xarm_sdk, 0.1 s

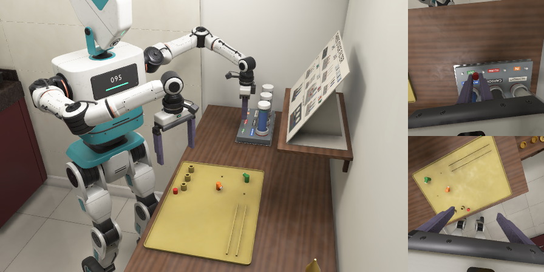R 508 -15 252, 0 0 -100, 0 -100 0, 128. L 330 556 104, 0 0 -100, -59 81 0, 17. Base. Camera 1353 -687 985, -62 58 -53, 69 72 -1
right.set_servo_cartesian([507.9, -15.2, 252.2, -180.0, 0.0, 0.0])
right.set_gripper_position(850)
left.set_servo_cartesian([329.8, 556.4, 103.8, -179.9, -0.3, -143.8])
left.set_gripper_position(116)
base.move(0.0, 0.0, 0.0)

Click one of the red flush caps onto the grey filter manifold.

left.set_servo_cartesian([319.8, 581.2, 81.8, -180.2, 0.1, -143.3])
left.set_gripper_position(0)
